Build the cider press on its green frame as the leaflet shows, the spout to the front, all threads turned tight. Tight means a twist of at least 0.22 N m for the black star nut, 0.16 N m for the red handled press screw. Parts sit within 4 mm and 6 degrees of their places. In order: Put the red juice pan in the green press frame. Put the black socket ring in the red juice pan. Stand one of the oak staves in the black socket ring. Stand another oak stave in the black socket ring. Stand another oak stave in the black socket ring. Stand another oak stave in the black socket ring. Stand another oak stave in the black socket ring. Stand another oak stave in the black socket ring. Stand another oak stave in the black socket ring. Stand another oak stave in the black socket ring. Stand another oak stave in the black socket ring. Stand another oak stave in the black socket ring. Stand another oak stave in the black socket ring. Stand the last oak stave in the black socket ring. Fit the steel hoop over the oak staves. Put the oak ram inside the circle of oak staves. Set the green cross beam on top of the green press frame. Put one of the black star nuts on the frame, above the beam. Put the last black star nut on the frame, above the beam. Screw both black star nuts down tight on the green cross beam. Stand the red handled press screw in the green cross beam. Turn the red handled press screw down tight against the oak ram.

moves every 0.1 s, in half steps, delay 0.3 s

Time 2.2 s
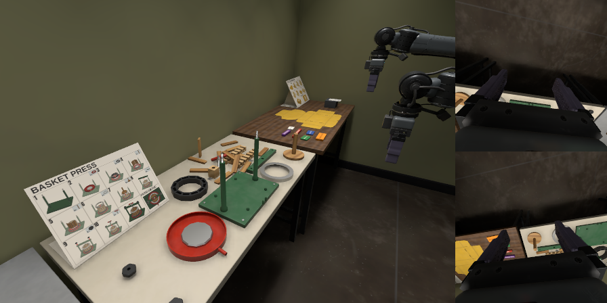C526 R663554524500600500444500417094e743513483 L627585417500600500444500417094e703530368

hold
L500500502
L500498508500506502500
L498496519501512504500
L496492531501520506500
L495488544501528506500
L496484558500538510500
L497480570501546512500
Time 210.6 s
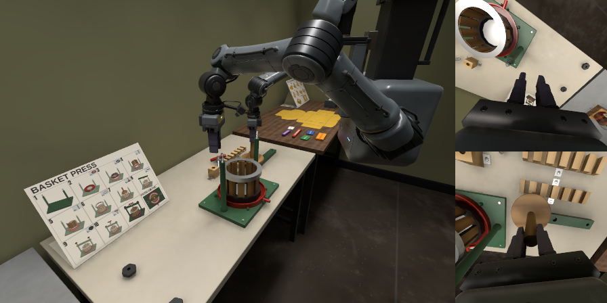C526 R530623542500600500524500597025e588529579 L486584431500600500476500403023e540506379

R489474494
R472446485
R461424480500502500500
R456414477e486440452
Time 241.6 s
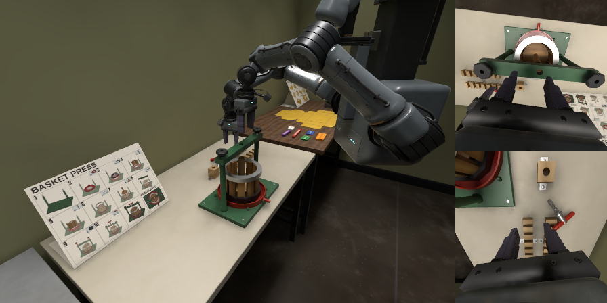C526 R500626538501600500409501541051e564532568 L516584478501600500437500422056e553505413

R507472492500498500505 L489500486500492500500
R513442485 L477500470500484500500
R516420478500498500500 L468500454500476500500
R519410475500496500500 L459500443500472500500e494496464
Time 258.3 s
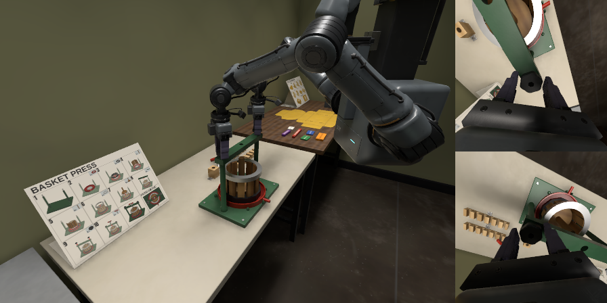C526 R530596503500600500500500400051e573511562 L491596445500600499536500407051e551503398

R500500500500394500500 L500500500500394500500
R500500500500394500500e507486494 L500502500500394500500
R498500500500394500500 L500500500500394500500
R500500500500396502500e509486492 L500500500500396500500
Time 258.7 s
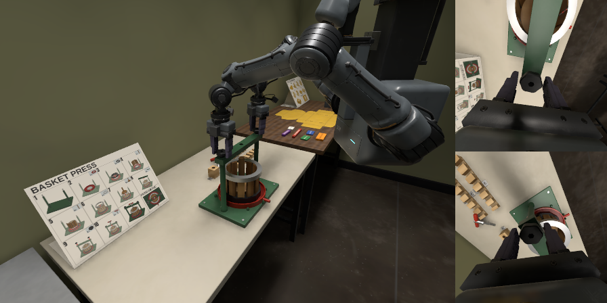C526 R530596503500600500566500424051e574509561 L491596445500600499588500453052e548507396

R500500500500396502500 L500500500500396500500
R500500500500394500500e509486492 L500500500500394500500e493510495
R500500500500394500500 L500500500500394500500e502498500
R500498500500394500500 L500500500500396500500e500500500
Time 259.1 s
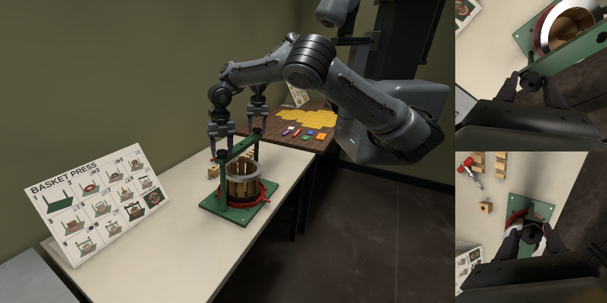C526 R530596503499600500600501495051e575506560 L491596445501600500595499531052e544512393

R502500500500394500500 L500500500500396500500e500500500
R500500500500394500500e497504503 L500500500500394500500e500500498
R500500500500394500500 L500500500500394500500e500500498
R500500500500396500500 L500500500500394500500e500498500
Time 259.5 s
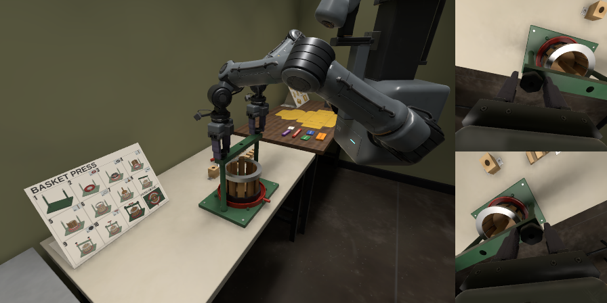C526 R530596503500600500573500569051e577503558 L491596445501600500543499590052e543514392

R500500500500396502500e498502502 L500500500500394500500e500498500
R500500500500394500500 L500500500500394500500e498502500
R500500500500394500500 L500500500500396500500e500502500
R500500500500394500500e502496498 L500500500500394500500e498502498
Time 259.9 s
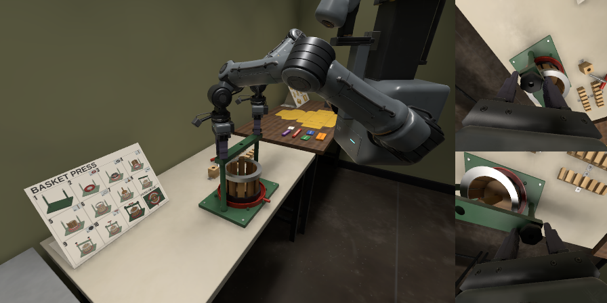C526 R530596503500600500502500600051e577503558 L491596445500600501465500594052e543513392

R500500500500394500500e493510508 L502500500500394500500e500500500
R500500500500394500500 L500500500500394500500e502496502
R500500500500394500500 L500500500500396500500e500500502
R500500500500394500500e500498498 L500500500500396500500e500500502
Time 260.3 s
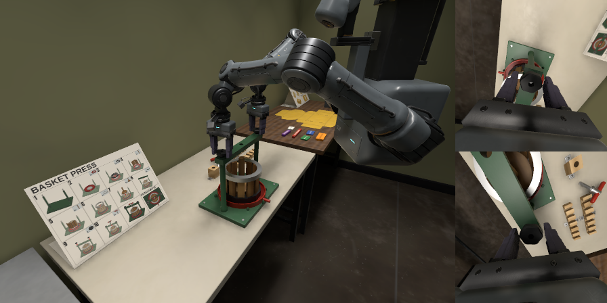C526 R530596503500600500429500570051e577503558 L491596445500600501408500539052e543514391

R500500500500396500500e495508505 L500502500500394500500e498500500
R500500500500396500500 L500500500500394500500e500500500
R500500500500418500500 L500500500500418500500e500498502
R500500500500460500500 L500500500500460500500
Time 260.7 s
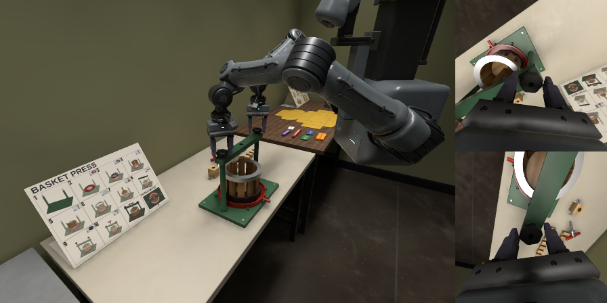C526 R530596503501600500400501497051e577503558 L491596445499600500408500461052e543514392

hold
hold
R500500500500500500478 L500500500500502500478
hold
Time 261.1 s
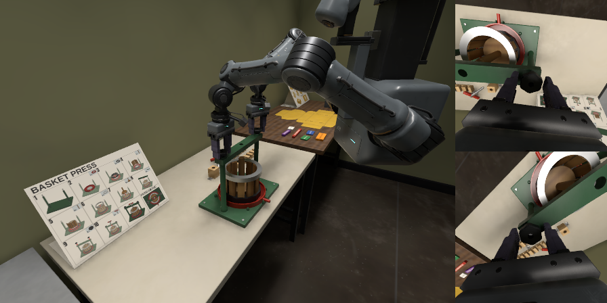C526 R530596503500600500413500451051e577502557 L491596445499600500436500423051e543513392

L500500500500500500500
hold
hold
hold
hold
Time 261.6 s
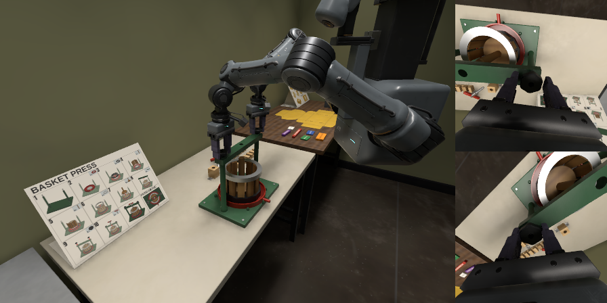C526 R530596503501600500413501451042e577502557 L491596445499600500436500423051e543513392

hold
R498500500500526500500 L500500500500524500500
R498500498500568500500 L500500500500568500500
R498500498500596500500 L500500500500596500500e516478509
R498500498500606500500 L500500500500604500500
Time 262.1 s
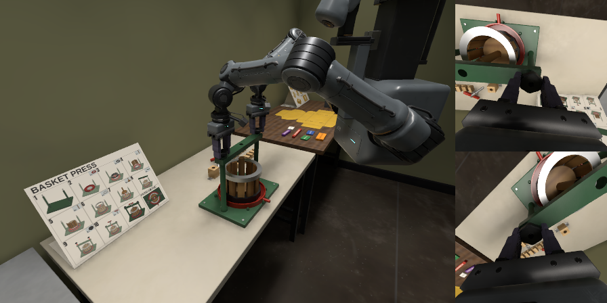C526 R530596503501600500413501451041e577502557 L491596445499600500436500423042e543513392

R498500498500608500500 L500500500500606500500
R498500498500606500500e493512508 L500500500500606500500
R498500498500606500500 L500500500500606500500e503496503
R498500498500608500500 L500500500500606500500e496504499
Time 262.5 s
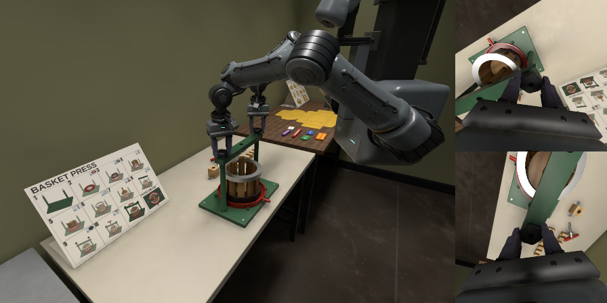C526 R530596503501600500401501512041e576505559 L491596445499600500403500476042e546510393

R498500498500608500500 L500500500500606500500e498502500
R498500498500608500500 L500500500500606500500e498500502
R498500498500608500500 L500500500500606500500e498502500
R498500498500608500500e502498500 L500500500500608500500e498502502
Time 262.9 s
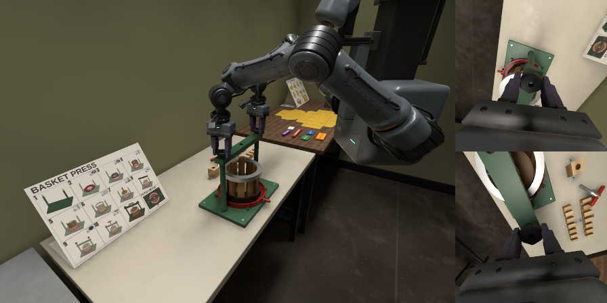C526 R530596503500600500440500580041e574508561 L491596445500600501416499554042e547508394

R498500500500606500500e505492495 L500500500500606500500e500500502
R498500500500606500500 L500500500500606500500e498500502
R498500500500608500500 L500500500500606500500e498502502
R498500500500608500500e498502500 L500500500500606500500e500500502
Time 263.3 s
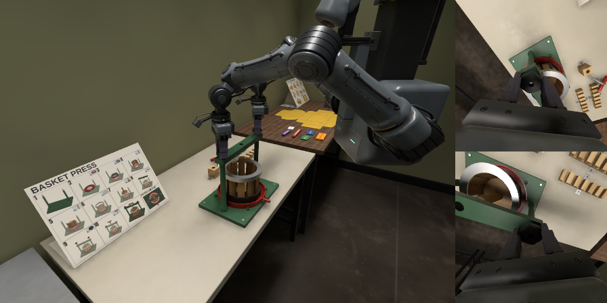C526 R530596503500600500517500599041e574510562 L491596445500600501481499598042e547508394

R498500500500606500500e503490493 L500500500500606500500e500498502
R498500500500606500500 L500500500500606500500e500500502
R498500500500606500500 L500500500500606500500e500502500
R498500500500606500500e498500498 L500500500500606500500e500500500
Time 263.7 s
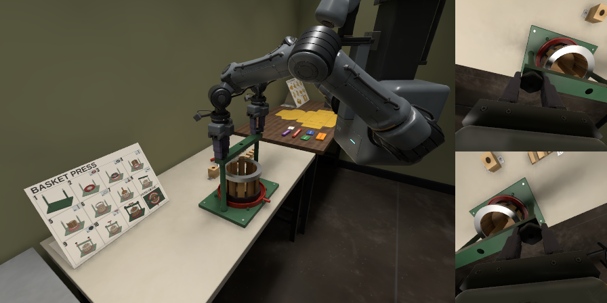C526 R530596503500600500583500556041e574510562 L491596445501600500558499581042e547508395

R498500500500606500500e503488493 L500500498500606500500e502496502
R498500500500606500500 L500500498500606500500e502498502
R498500500500606500500 L500500500500606500500
R498500500500606500500e493510504 L500500500500606500500
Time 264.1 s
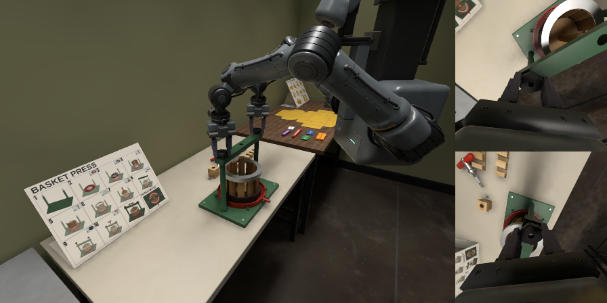C526 R530596503500600500598500479041e573510562 L491596445501600500599500514042e547508395

R498500500500606500500e501492496 L500500500500606500500
R498500500500606500500e505490495 L500500500500606500500
R498500500500582500500 L500500500500582500500
R498500500500540500500 L500500500500540500500
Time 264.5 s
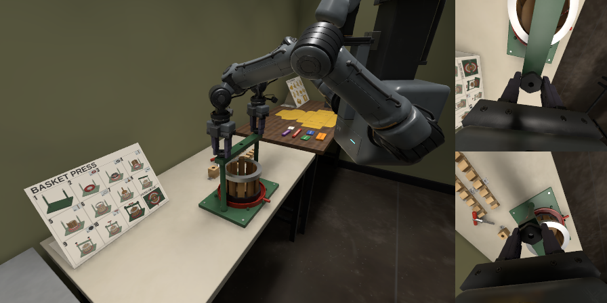C526 R530596503500600500561500421041e573510562 L491596445500600500585500447042e549506397

hold
hold
R498500500500498500510 L500500500500500500510
hold
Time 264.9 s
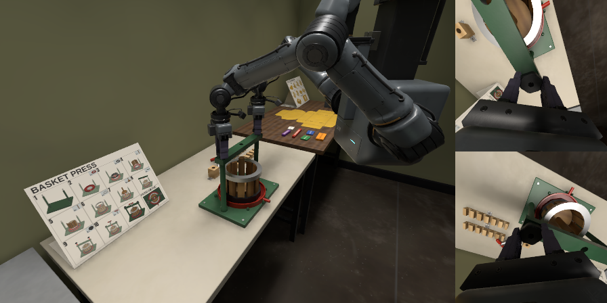C526 R530596503500600501498501400041e573510561 L491596445500600499532500405042e552502399

hold
hold
R500500500500492500500 L498498498500492500500
R502500500500456500500e505492497 L500500498500454500500
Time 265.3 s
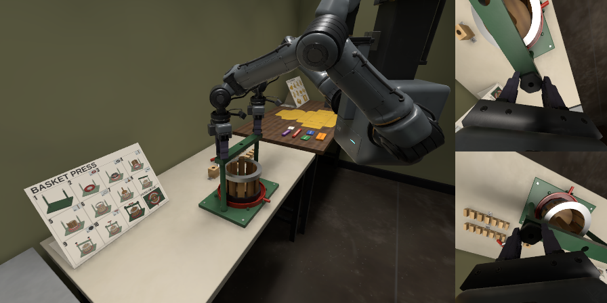C526 R530596503500600501498501400047e573510562 L491596445500600499532500405051e552502399

R500500500500416500500 L500500500500414500500
R500500500500396500500e507486494 L500500502500398500500
R500500500500394500500 L500500502500396500500
R500500500500394500500e509486492 L500500500500394500500
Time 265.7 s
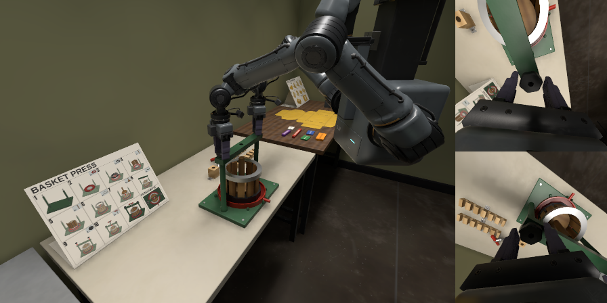C526 R530596503500600500521500402051e574509561 L491596445500600500553500415052e551503398

R500500500500394500500 L500500500500394500500
R500500500500394500500 L500500500500394500500
R500500500500396500500e509484492 L500500500498396500500
R500500500500394500500 L500500500498396500500
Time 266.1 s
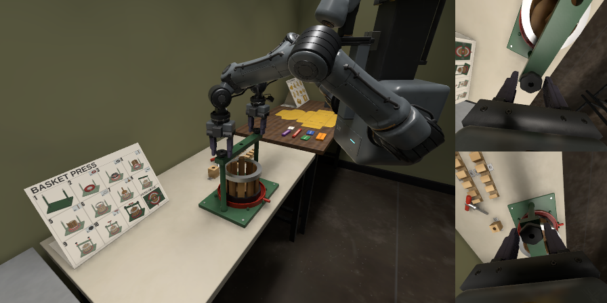C526 R530596503500600500585500447051e575506560 L491596445500600500598499480052e547508395

R500500500500394500500 L500500500500394500500e490514492
R500500500500394500500e499504504 L500502500500394500500e497504497
R500498498500394502500 L500500500500396500500e500502498
R500500500500394502500 L500500502500396500500e500502498
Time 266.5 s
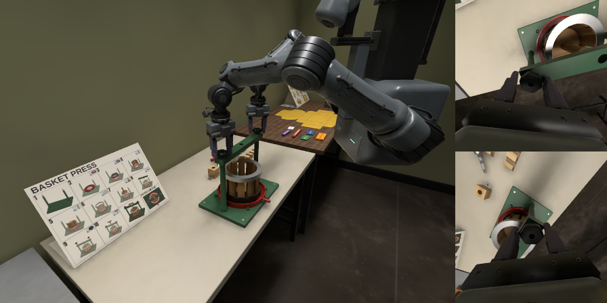C526 R530597503500600500597500525051e577503558 L491596445501600500583500556052e544513393

R500500500500396500500e500500502 L500500500500394500500e502496500
R500500500500394500500 L500500500500394500500e500500498
R500500500500394500500e500502500 L500500500500394500500e500500498
R500500500500394500500 L500500500500394500500e500500498
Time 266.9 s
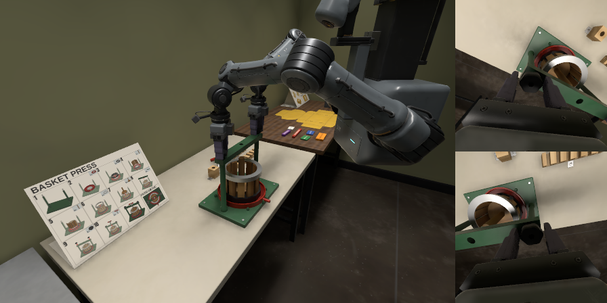C526 R530596503500600500549500587051e577503558 L491596445501600500517499599052e543514392

R500500500500396500500e495508505 L500500500500396500500e500500500
R500500500500394500500 L500500500500394500500e500500500
R500500500500394500500 L500500500500394500500e500500500
R500500500500396500500e500500500 L500500500500396500500e500498500
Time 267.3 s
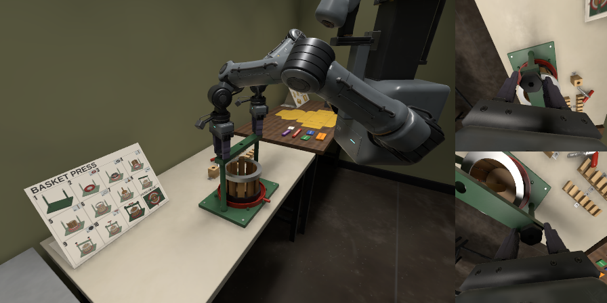C526 R530596503500600500471500596051e577503558 L491596445500600501440500580052e543514392

R500500500500394500500 L500500500500394500500e500498502
R500500500500394500500e500500500 L500500500500394500500e498502500
R500500500500394500500 L500500500500394500500e500500500
R500500500500394500500e497504503 L500500500500394500500e503496503
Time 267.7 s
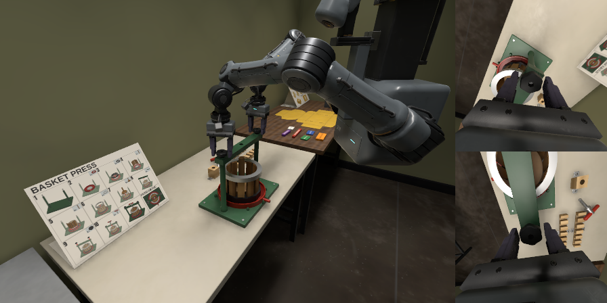C526 R530597503501600500411501546051e577503558 L491596445500600501401500513052e543514391

R500498500500402500500 L500500500500402500500e500498502
R500500500500440500500 L500500500500440500500
R500500500500480500500 L500500500500480500500
hold
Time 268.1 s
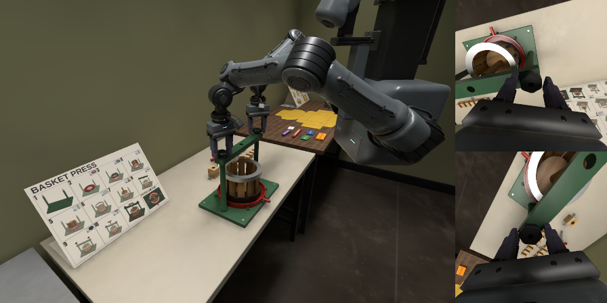C526 R530596503500600500405500468051e577503558 L491596445499600500422500438052e543513392

R500500500500500500478 L500500500500500500478
hold
hold
hold
hold
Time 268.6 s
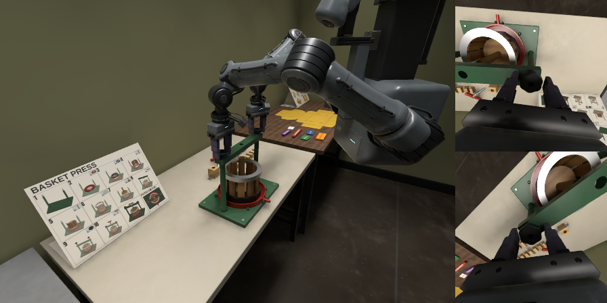C526 R530596503500600500412500452051e577503558 L491596445499600500434500425052e543514392

hold
R498500500500508500500 L500500500500508500500
R498500498500544500500 L500500500500544500500
R498500498500584500500 L500500500500584500500
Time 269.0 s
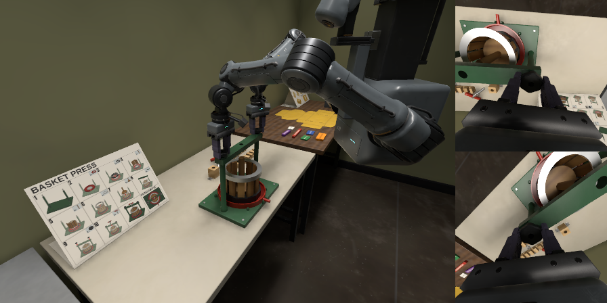C526 R530596503501600500412501452041e577503558 L491596445499600500434500425042e543514392

R498500498500604500500 L500500500500604500500e517476511
R498500498500608500500 L500500500500606500500
R498500498500606500500 L500500500500606500500
R498500498500606500500e493512508 L500500500500606500500e508490507
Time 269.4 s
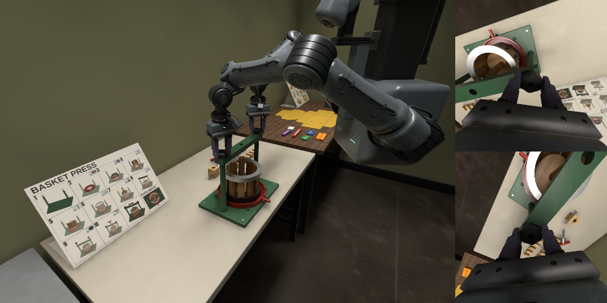C526 R530596503501600500400501492041e576504559 L491596445499600500409499459041e544512392

R498500498500608500500 L500500500500606500500e501498504
R498500498500608500500 L500500500500606500500e498502502
R498500498500608500500 L500500500500606500500e498500502
R498500498500608500500 L500500500500608500500e499500504
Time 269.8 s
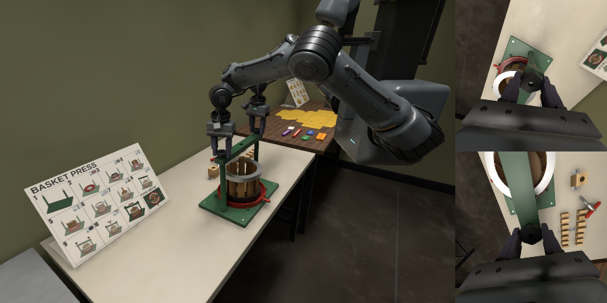C526 R530596503501600500419501558041e575508561 L491596445500600501404499529041e547508394

R498500498500608500500e502496498 L500500500500608500500e498500502
R498500498500606500500e503490495 L500500500500606500500e498502502
R498500500500606500500 L500500500500606500500e501500504
R498500500500608500500 L500500500500606500500e501500504
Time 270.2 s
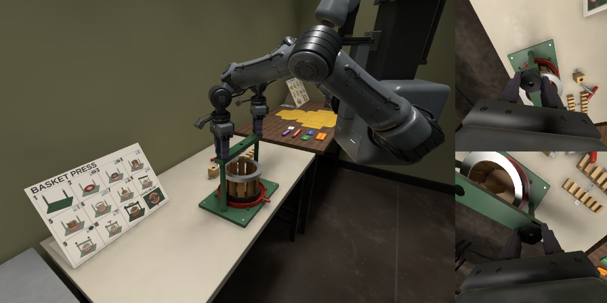C526 R530597503500600500496500600041e573510562 L491596445500600501464499593041e547508394

R498500500500608500500e501494496 L500500500500606500500e498502502
R498500500500608500500e503490493 L500500500500606500500e498500500
R498500500500608500500 L500500500500606500500e500498502
R498500500500608500500 L500500500500606500500e502498502
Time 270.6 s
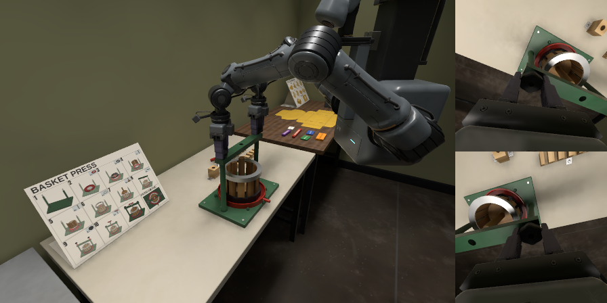C526 R530597503500600500561500579041e573510562 L491596445501600500533499594041e547508395

R498500500500606500500e500500498 L500500500500608500500e500500500
R498500500500606500500e505490493 L500500500500608500500e500502498
R498500500500608500500 L500500500500606500500e500500500
R498500500500608500500 L500500500500606500500e502498500
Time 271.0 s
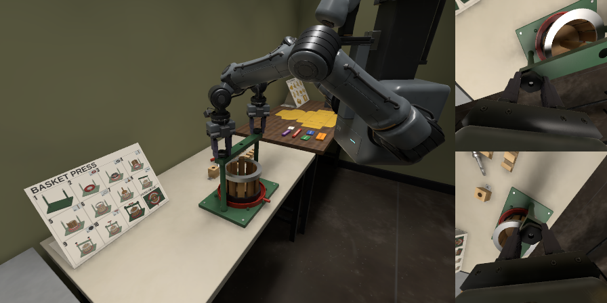C526 R530597503500600500600500500041e573510562 L491596445501600500595499532041e547508395

R498500500500608500500e500500500 L500500500500606500500
R498500500500606500500e505490495 L500500500500606500500
R498500500500606500500 L500500500500608500500
R498500500500600500500e497508505 L500500500500600500500
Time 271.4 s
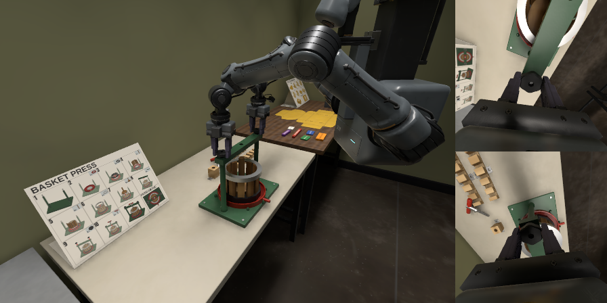C526 R530597503500600501576501436041e573510562 L491596445500600499592499462041e547508395

R498500500500562500500 L500500500500560500500
R498500500500522500500 L500500500500520500500
hold
hold
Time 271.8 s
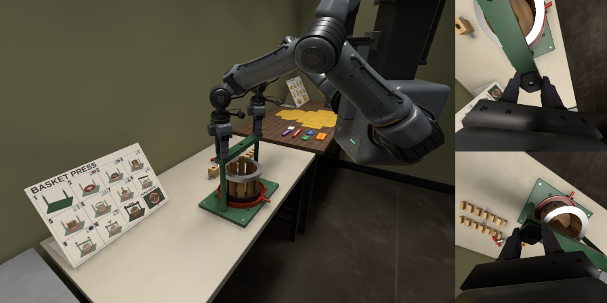C526 R530597503500600501503501400041e573510561 L491596445500600499533499405041e551504398

R498500500500500500510 L500500500500500500510
hold
hold
L500500500
hold
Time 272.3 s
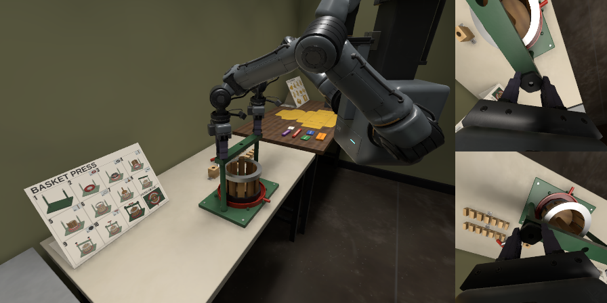C526 R530597503500600501499501400041e573510561 L491596445500600499529499404041e551503399

hold
R502500500500492500500 L500500500500492500500
R502500500500454500500 L500500500500456500500
R500500500500414500500e505488497 L500500500500416500500
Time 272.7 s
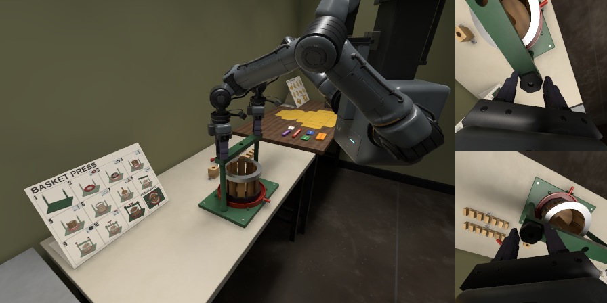C526 R530597503500600501499501400051e573510561 L491596445500600499529499404051e551503399

R500500500500398500500 L500500500500398500500
R500500500500396500500e509486494 L500500500500394500500
R500500500500394500500 L500500500500394500500
R500500500500394500500 L500500500500394500500
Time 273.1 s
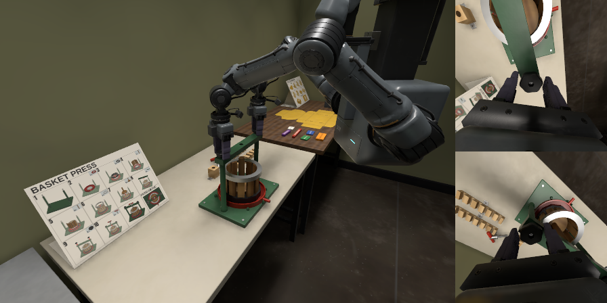C526 R530597503500600501532501405051e573509561 L491596445500600499559499419052e550505397

R500500500500394500500e509486492 L500500500500394500500
R500500500500394500500 L500502500500396500500
R500500500500394500500 L500500500500396500500
R500500500500394500500e509484492 L500500500500394500500e495508497
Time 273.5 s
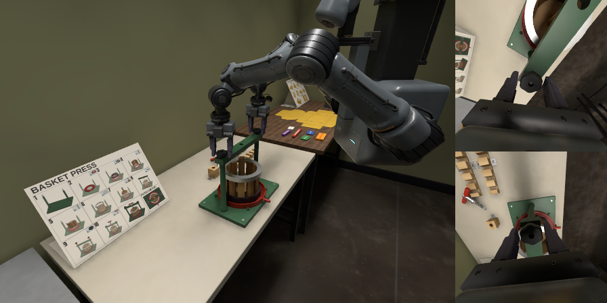C526 R530597503500600500590500457051e575507560 L491596445500600500599499487052e546510394

R500500500500394500500 L500500500498394500500e502494502
R500500500500394500500e498502502 L500500500498394500500e500498500
R500500500500396500500 L500502502500396500500e500502498
R500500500500396500500 L500500500500396500500e502500498
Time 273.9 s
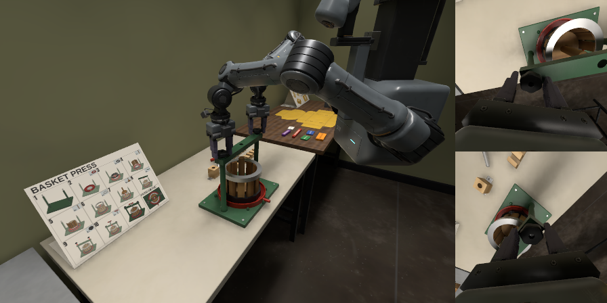C526 R530597503500600500593500536051e577504558 L491596445501600500578499562052e543514392

R500500500500394502500e499506504 L500498500500394500500e502498498
R500500498500394500500 L500500500500394500500e502498498
R500500500500394500500 L500500500500394500500e502498498
R500498500500394500500e504496499 L500500500500394500500e500502498
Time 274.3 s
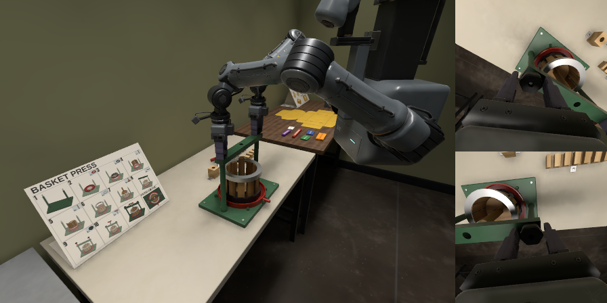C526 R530597503500600500540500592051e577503558 L491596445501600500510500600052e543514392

R500500500500394500500e495510507 L500500500500394500500e500500498
R500500500500394500500 L500500500500394500500e498502498
R500500500500394500500 L500500500500394500500e500500500
R500500500500396500500e500500500 L500502500500396500500e502496502
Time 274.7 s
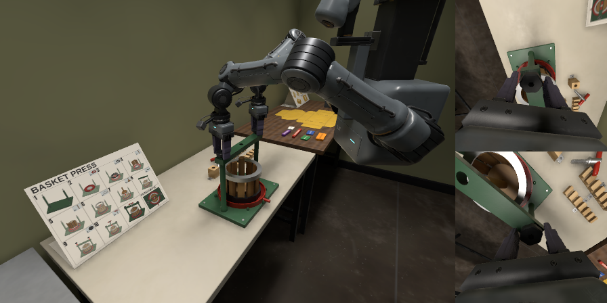C526 R530597503500600500461500592051e577503558 L491596445500600501435500576052e543514392

R500500500500394500500e495508505 L500500500500394500500e500500502
R500500500500394500500 L500498500500394500500e498502500
R500500500500394500500 L500500500500394500500e500500502
R500500500500402500500e497506503 L500500500500402500500e500500502
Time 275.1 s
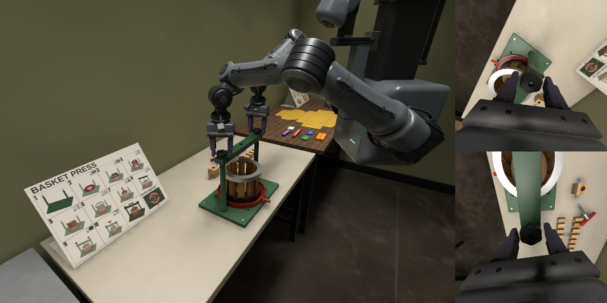C526 R530597503500600500411500545051e577503558 L491596445500600501401500515052e543514391

R500500500500440500500 L500500500500440500500
R500500500500480500500 L500500500500478500500
R500500500500496500500
R500500500500500500478 L500500500500500500478
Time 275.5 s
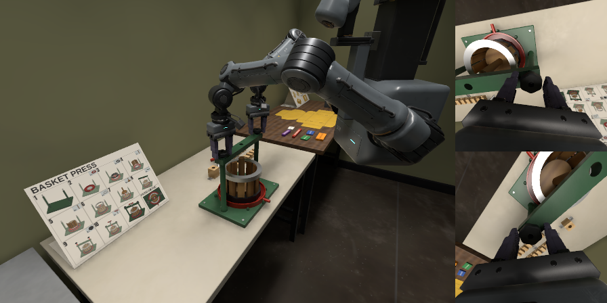C526 R530597503500600500409500459051e577503558 L491596445499600500425500433052e543514392

L500500500
hold
hold
hold
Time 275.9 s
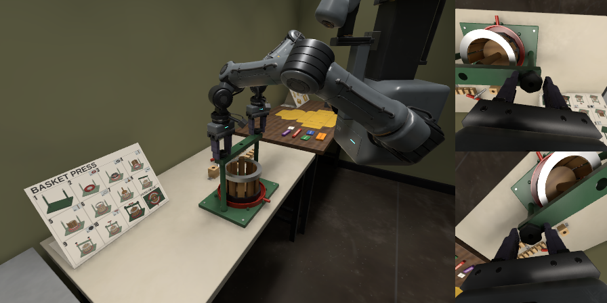C526 R530597503500600500413500451051e576504558 L491596445499600500432500426051e543514391

hold
R498500500500506500500 L500500500500508500500
R498500500500544500500 L500500500500544500500
R498500498500586500500 L500500500500584500500
